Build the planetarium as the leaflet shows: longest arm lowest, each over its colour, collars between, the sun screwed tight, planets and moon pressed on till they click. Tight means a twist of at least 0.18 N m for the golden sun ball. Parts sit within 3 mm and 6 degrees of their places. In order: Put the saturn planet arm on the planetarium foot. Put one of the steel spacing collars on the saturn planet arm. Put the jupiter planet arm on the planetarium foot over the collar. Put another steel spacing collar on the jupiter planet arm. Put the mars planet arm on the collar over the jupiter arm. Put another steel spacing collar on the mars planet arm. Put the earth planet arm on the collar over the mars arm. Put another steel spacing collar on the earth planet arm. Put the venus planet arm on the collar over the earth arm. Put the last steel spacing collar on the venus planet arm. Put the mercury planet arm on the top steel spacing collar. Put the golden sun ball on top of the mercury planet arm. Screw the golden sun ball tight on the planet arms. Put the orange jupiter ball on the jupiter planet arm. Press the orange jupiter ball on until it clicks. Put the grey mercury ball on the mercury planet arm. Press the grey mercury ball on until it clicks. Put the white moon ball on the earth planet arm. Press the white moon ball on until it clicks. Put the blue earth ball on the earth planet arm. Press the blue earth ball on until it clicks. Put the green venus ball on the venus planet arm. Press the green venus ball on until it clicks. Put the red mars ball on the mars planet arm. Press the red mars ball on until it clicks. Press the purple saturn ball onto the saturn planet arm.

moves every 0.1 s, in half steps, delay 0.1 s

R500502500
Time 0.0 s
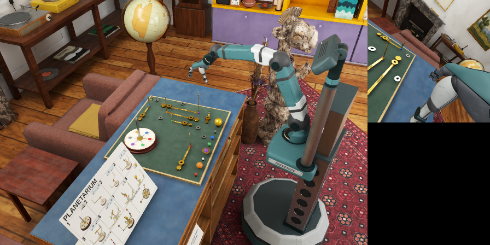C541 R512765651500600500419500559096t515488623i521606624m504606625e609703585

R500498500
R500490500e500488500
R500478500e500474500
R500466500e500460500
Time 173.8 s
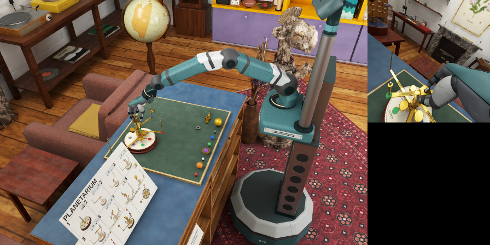C541 R430765561494597476403500526012t515529624i515566625m507545563e546691575

R500526500
hold
hold
Rt500514496i502486496
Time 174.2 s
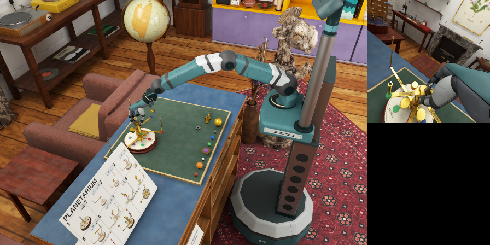C541 R430770561493597476403500526012t515529624i515566625m507545563e545693575

R500500500t500505499i501495499
Rt500499500i500501500
Rt500497500i500503500
Rt500495500i500505500
hold
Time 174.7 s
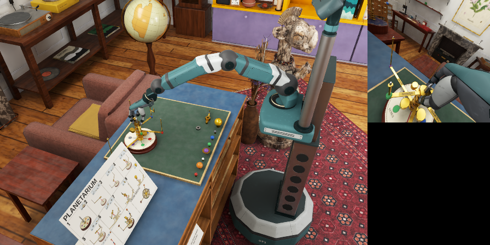C541 R430770561493597476403500526015t515527625i515568625m507545563e545693575

Rt500496500i500502500m500499502
R502500502m500499506
R502490500
R500478500m500500506
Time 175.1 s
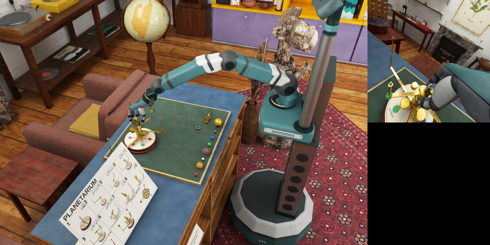C541 R430769561493597476403500526021t515522625i515572625m507544567e546692575

R500472502500500500500m500500506
R502476502
R502486502
hold
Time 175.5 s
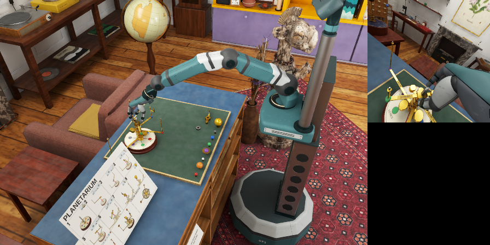C541 R430764562493597476403500526021t515522625i515572625m507543573e547690575

hold
hold
Rt500499500i500502500
Rt500492501i500510501
Rt500480501i500522501
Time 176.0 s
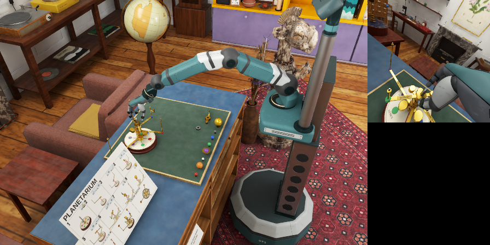C541 R430764562493597476403500526024t515520625i515574626m507543574e547690575

Rt500473500i500529499
Rt500475498
Rt500483497i500513497
hold
